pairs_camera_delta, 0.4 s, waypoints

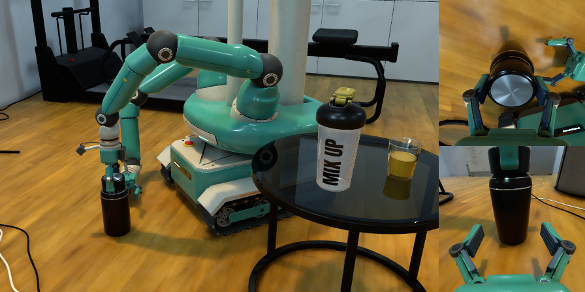R -349 178 1561, 0 41 -91, -100 -1 0, 96. L -348 122 1452, -1 92 38, -1 -38 92, 74. Camera 846, 1 -93 -38

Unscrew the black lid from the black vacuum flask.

R: position x=+1 y=+35 z=-32 rotation rx=-0.2 ry=-0.1 rz=+0.0 | L: position x=+0 y=-1 z=+0 rotation rx=+0.1 ry=+0.0 rz=+0.0 grip=-14
